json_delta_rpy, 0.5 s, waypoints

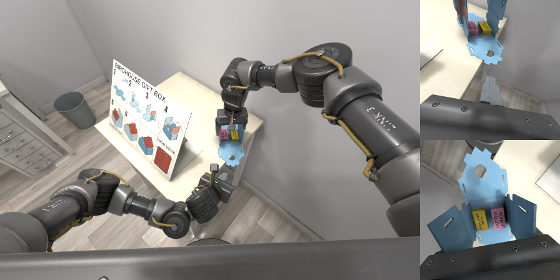R 600 -104 50, 0 0 -100, -6 100 0, 93. L 411 -68 22, 67 -39 -63, -51 -86 0, 0. Base. Camera 121 -3 691, 56 -2 -82, -4 -100 0

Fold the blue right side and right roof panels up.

{"right": {"position": {"x": 0.4, "y": 0.1, "z": -3.1}, "rotation": {"roll": -0.2, "pitch": 0.0, "yaw": -0.1}}, "left": {"position": {"x": 0.5, "y": -0.1, "z": -0.3}}, "base": {"forward": 0.2, "left": 0.0, "turn_left": 0.0}}
